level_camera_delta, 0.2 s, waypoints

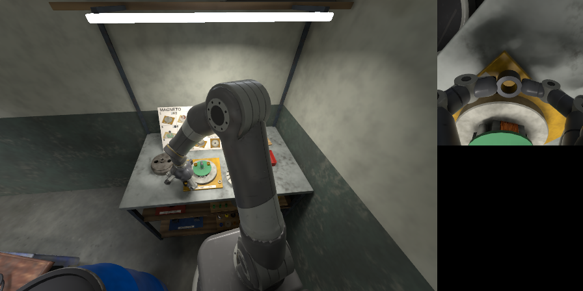R -179 718 424, -2 100 1, -77 -2 64, 26, tips 0 -27 157, 30 116 163, 0 22 159, -30 109 169. Camera 752, 0 70 71, 100 0 0

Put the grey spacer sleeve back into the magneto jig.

R501457501500500500485t500508497i500492505m500488495r500500499
